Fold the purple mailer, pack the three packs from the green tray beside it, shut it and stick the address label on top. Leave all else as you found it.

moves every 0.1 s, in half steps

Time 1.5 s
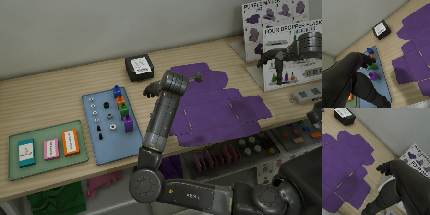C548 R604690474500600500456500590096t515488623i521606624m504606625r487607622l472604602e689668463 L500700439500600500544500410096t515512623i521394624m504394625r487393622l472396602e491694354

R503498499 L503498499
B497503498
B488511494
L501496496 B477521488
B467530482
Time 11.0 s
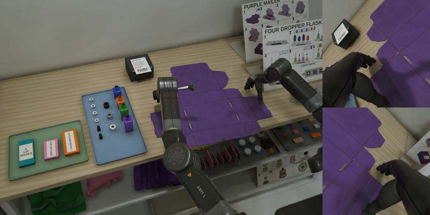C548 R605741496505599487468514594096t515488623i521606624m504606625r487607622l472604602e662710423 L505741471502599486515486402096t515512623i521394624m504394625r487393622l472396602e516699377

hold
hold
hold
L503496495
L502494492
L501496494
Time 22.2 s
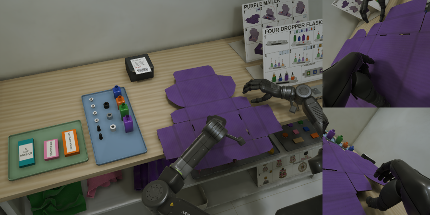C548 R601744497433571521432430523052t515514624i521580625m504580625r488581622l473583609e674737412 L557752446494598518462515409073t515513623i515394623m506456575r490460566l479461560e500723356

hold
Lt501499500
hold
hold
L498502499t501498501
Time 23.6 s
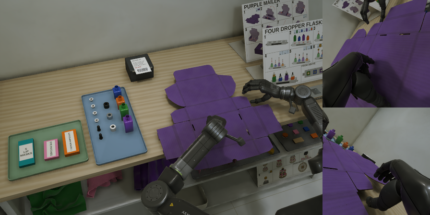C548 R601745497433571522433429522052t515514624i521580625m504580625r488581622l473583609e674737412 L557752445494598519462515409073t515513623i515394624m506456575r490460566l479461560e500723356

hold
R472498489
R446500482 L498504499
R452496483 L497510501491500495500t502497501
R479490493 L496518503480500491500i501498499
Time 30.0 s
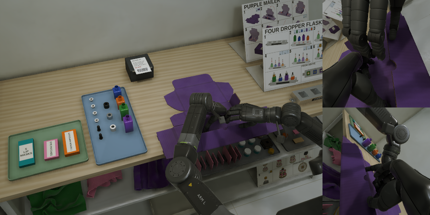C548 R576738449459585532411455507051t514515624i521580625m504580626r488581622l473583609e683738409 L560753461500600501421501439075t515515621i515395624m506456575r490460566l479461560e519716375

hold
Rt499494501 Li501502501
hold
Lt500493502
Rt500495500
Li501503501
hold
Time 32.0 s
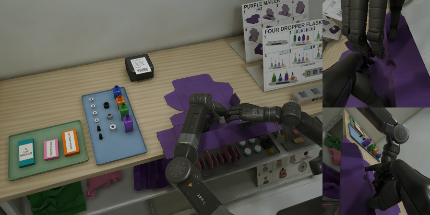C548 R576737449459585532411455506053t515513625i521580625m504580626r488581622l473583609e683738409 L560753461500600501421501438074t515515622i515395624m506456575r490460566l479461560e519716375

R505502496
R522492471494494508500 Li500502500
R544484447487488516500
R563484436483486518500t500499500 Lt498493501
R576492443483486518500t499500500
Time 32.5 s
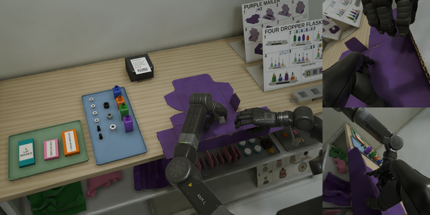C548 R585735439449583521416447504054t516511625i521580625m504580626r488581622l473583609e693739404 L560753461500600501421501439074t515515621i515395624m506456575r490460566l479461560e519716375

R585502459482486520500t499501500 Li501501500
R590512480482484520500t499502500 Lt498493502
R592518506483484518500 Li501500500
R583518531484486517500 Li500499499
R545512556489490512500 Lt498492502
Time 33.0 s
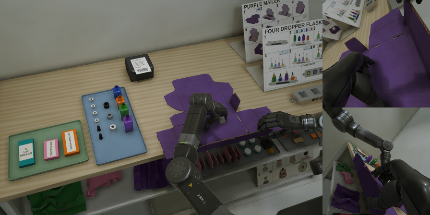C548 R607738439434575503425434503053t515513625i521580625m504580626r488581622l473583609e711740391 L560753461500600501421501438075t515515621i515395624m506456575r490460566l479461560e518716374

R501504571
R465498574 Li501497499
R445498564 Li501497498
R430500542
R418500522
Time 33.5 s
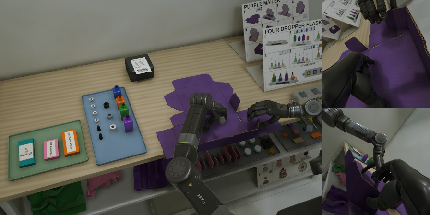C548 R595738453433574501426433502053t515512625i521580625m504580626r488581622l473583609e696742400 L560753461500600501421500438074t515514622i515394623m506456575r490460566l479461560e518716375

R415500498502500501500 Li501497498
R418500475501498503500t500502500
R433498451501496503500
R449498439501496503500
R473498456 Li501496498
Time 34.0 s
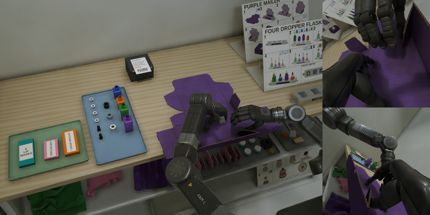C548 R578738444432573500427432500052t514513625i521580625m504580626r488581622l473583609e686744403 L560753461500600501421500438074t515514622i515393623m506456575r490460566l479461560e519715375

R490500485500500500500
R503498524499508493500t501501499
R510494553498514483500
R513490568498518478500t501500500 Li500496498
R513484568498520478500t501499500e499450536
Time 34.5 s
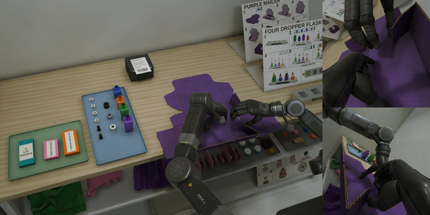C548 R580738452439579504421439507051t515515624i521580625m504580626r488581622l473583609e685740407 L560753461500600500421500438074t515514622i515393623m506456575r490460566l479461560e519715375

R513472557498522478500
R513458543499520481500t500499500
R509468525499512488500
hold
R500498500 Li501495497
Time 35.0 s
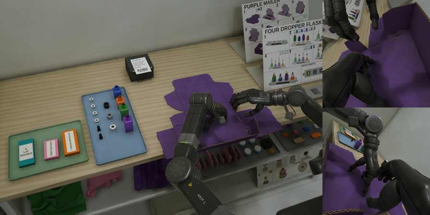C548 R583732462451587510415450518052t515513624i521580625m504580626r488581622l473583609e685730413 L560753461500600500421500438074t515514622i515393623m506456575r490460566l479461560e519715375

hold
R498498499
hold
hold
R496502498
hold
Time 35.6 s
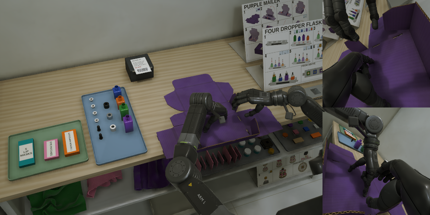C548 R583732462451586510415450518052t515513624i521580625m504580626r488581622l473583609e685730413 L560753461500600500421500438075t515514622i515393623m506456575r490460566l479461560e519715375

Li500496497
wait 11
Li500495497
hold
hold
hold
hold
hold
hold
hold
hold
Li501495497
hold
hold
Li501495497
Li500495497
Li500495497
Li500496497
hold
hold
hold
hold
Rt500497500i500503500m500503500r500503500l500502500 L488496496t498486504i500501500e484500492
R496500500499502497500t500492500i500508500m500509500r500508500l500505500 L480470494506498494500t500482503i500509502e474490489
R487498495495514493500t500487500i500513500m500514500r500514500l500509499 L471450496511494488500t500481502i500513502
R475492487492524489500t500483500i500516500m500516499r500515500l500511497 L464444495516492483500t501490500i500512501
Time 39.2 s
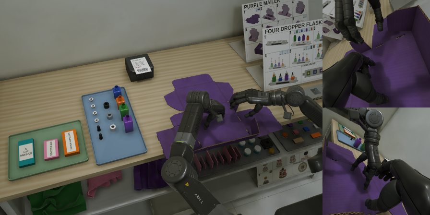C548 R582732463453588510415452522067t515506624i521588625m504588626r488589622l473589609e685730413 L556748461503600503422504437053t515497625i515402626m506456575r490460566l479461560e514714373

R470494484489530487500t500482499i500517499m500517499r500514500l500512495 L455456494518492483500t501493499
R465494488490532485500t500487499i500512499m500513500r500513500l499512494 L448466499519492481500t500497499i500509499
R466496491490534485500r500508500l499508496 L444476502518492483500t500496500i500510500
R466496491489534487500 L444484504518492483500t500499500i499500500
R467500489489532487500 L444484504518492483500t501482499i501513500m501500498r500499498l500500498
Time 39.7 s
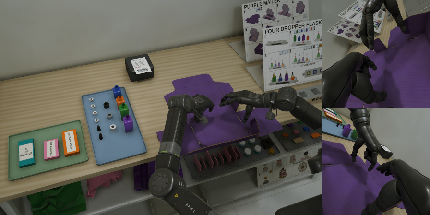C548 R575732460466593513419464547096t515488623i521606624m504606625r487606622l472603603e677726417 L545740462516597518429524434039t515490624i515416625m506456575r490460566l479461560e505718364

R470502488490532485500 L444486504518492483500t500499500i500502500m501500500r500499500l500500499
R472506489490532485500 L442486503517492484500t499500500i500503500
R472510492489532487500 L442488503516492483500t499506500i499498500r500500501l500500501
R474514493489532487500 L444488504517492482500t500502500
R477518492490534485500 L444488502518492483500
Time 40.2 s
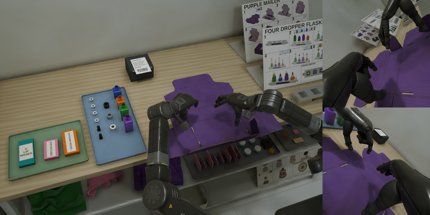C548 R567734458482598510435481573096t515488623i521606624m504607625r487606622l472604602e662724419 L529736464530588536440547435034t515486624i515420626m507456574r490459566l479461559e501723358

R479520493490534485500 L444488502517490484500
R481522492490532485500e444486502 L443488501517490484500
R485524494487532486500 L444490502518492483500
R484528496489530487500 L446498503518492483500e503512495
R475546491491522491500 L452512504515492485500e507510499
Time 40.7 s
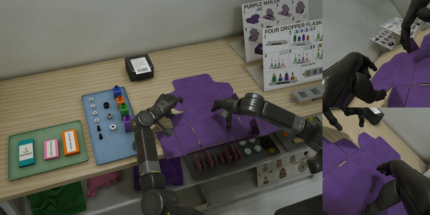C548 R562741456497600502457496590096t515488623i521606624m504607625r487606622l472604602e648721419 L515733465539576552453565440034t515487624i514420626m507456574r490460566l479461560e501727354

R470562488497512494500 L461530504513494489500e513514505
R480562491 L482550504
R493546496502500501500 L498560504504498497500
R502518496513500505500 L506542501
R505500491525500509500
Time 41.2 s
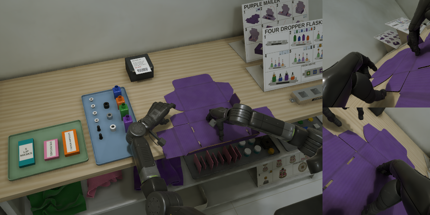C548 R558752455498600504462495593096t515487623i521606624m504607625r487606622l472604602e644726416 L510745467542570558459571443034t515487624i514420626m507456574r490460566l479461560e504732355

R506498489531500510500
R507502490530500512500
R506506492521500507500
hold
hold
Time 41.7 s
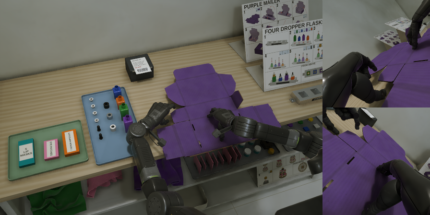C548 R558750454492597523464476590096t515487623i521606624m504607625r487606622l472604602e648729416 L510745466541570558459571443034t515487624i514420626m507456574r490460566l479461560e504732355

R503512499
Rt501501501
hold
Rt502502501
L502496501
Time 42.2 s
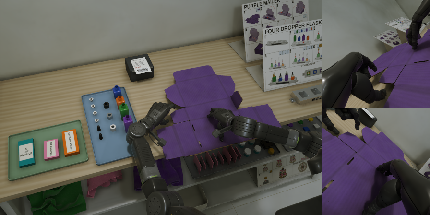C548 R558750454492597523464476590096t514487623i521606624m504607625r487606622l472604602e648729416 L510745467541570558459571443034t515487624i514420626m507456574r490460566l479461560e504732355

hold
hold
Rt503501501
hold
Rt503502501
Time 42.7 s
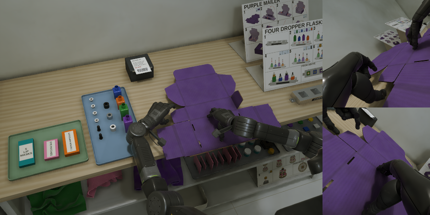C548 R558750454492597522464476590096t514487623i521606624m504607625r487606622l472604602e648729416 L510745467541570558459571443034t515487624i514420626m507456574r490460566l479461560e504732356

L518498505
L544500515
R504516502496500498500 L554500518
R502526505482500495500 L535494512
R501536507472500489500e483490502 L512488504
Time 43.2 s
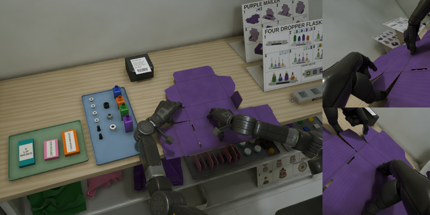C548 R558751454494598517463482591096t515487623i521606624m504607625r487606622l472604602e647728416 L517745470541571558459571443035t514488624i514420626m507456574r490460566l479461560e507733357

R501542507468500487500 L506486501
R502540505475500491500 L514476503
R504534500488500496500t504503501 L528456508
Rt504504501 L543448514
L553456519t501498500
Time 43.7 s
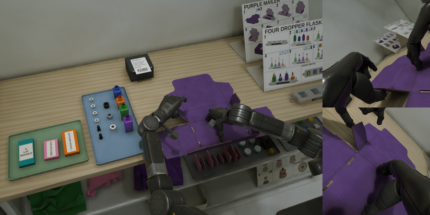C548 R557753455499600502462498593096t514487623i521606624m503607624r487606622l472604602e643725416 L521738470541570558459571443035t515488624i514420626m507456574r490460566l479461560e507732357

Rt504504502m501500502 L563470522e509490514
Rt504505502 L569486523e514496516
Rm502500502 L567504522t501497500
Rt504506502m502500502 L563524522
L557538521
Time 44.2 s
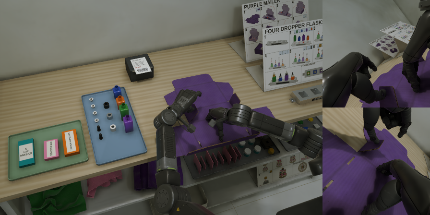C548 R558753455499600502462498593096t515486622i521606624m504606624r487606622l472604602e643725416 L537734476541570558459571443034t515487624i514420626m507456574r490460566l479461560e511732361

Rm502500503 L548552517
Rt504506502 L533546511
L512526507
Rt504506502 L503506504
Lt501501500
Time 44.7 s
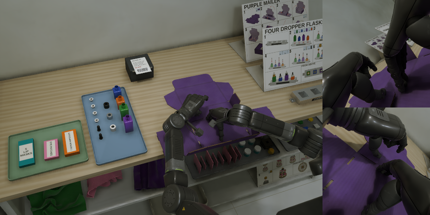C548 R558752455499600503462497593096t515487623i521606624m504606626r487606622l472604602e643725416 L546743479541570558459571443032t515485624i514420626m507456574r490460566l479461560e517736363

Rt504507502
Lt500502500
Rm501501501
Lt500502500
Rt503507502 Lt500502500
L498502504
Rm502500501 L495504504t499502500
Rt503508502 Lt499502500
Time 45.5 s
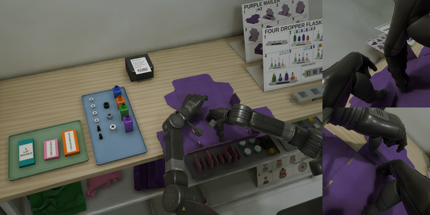C548 R558752455499600503462497593096t515487623i521606624m504607625r487606622l472604602e643725416 L545743479541570558459571443033t516486624i514420626m507456574r490460566l479461560e517736363

hold
Rt503507502 L501502503
hold
Rt503506501
Rt503505501
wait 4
Rm501499502
hold
hold
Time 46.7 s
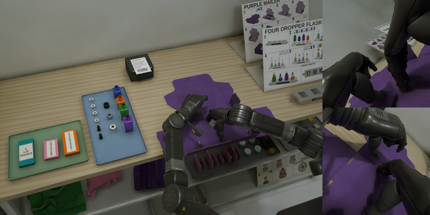C548 R558752455499600502462498593096t515488622i521606624m504607625r487606622l472604602e643725416 L545744479541570558459571443034t515487624i514420626m507456574r490460566l479461560e517736363

L485488499494512511500t500499500i501502500
Rm502498502 L472474494489524521500t500495500i501506500
L464466492488528527500
L468474492488526527500t500495500i500506500
L468482492489522528500t500496500i500506500
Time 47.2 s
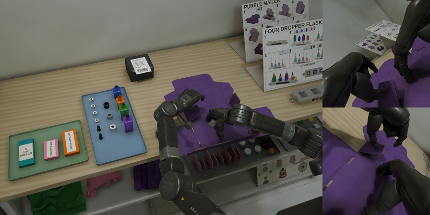C548 R558752455499600502462497593096t515488623i521606624m504607625r487606622l472604602e643725416 L539738477537581545438558447027t515482624i515426626m507456574r490460566l479461560e514723369

L466492491490520531500t500496500i500506500
L464500492492514532500t500496500i500506500
L463502494495510531500t500496500i500506500
L465506493495510531500t500496500i500506500
Rm502498502 L470506493494510533500t500496500i500507500
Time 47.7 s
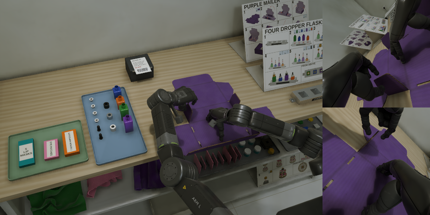C548 R558752455499600502462497593096t515488623i521606624m504607625r487606622l472604602e643725416 L529738474519591536419535453016t515477624i515435626m507456574r490460566l479461560e515710374

L481508497495508534500t500496500i500507500
Rm502497502 L491510500498506533500t500495500i501507500
L496512503499506531500t500495500i501507500
L496510503500504530500t500495500i501507500
L499506502499504520500t500495500i501506499
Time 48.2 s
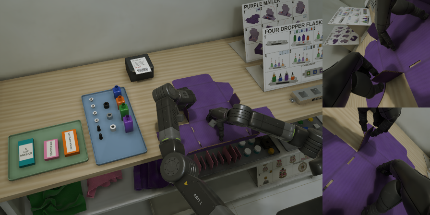C548 R558752455499600502462497593096t515488623i521606624m504607625r487606622l472604602e643725416 L525741473496594534410512458006t515471624i516444626m507456574r490460566l479461560e515707375

L501504503t500495500
L503500504500500500500t500495500
L503500504t500495500i500501500
Rm501497502 L503500504t500494500
Lt501488496i502513495m499500498r500500499l500500499
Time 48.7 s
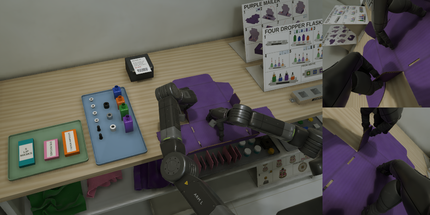C548 R558752455499600502463497593096t515488623i521606624m504607625r487606622l472604602e643725416 L526741473491594534409507458000t516464625i517448626m507456574r490460566l479461560e515707375

Lt502475489i505527486m500500497r500500497l500500497
Lt504466481i508536477m500500497l501500497
Li507534478m500500497r500500497
Rt502504500 L500498500t504465481i507534478m500500497r500500497l501499498
L504490488498502499500m500500497l501500498e484496492
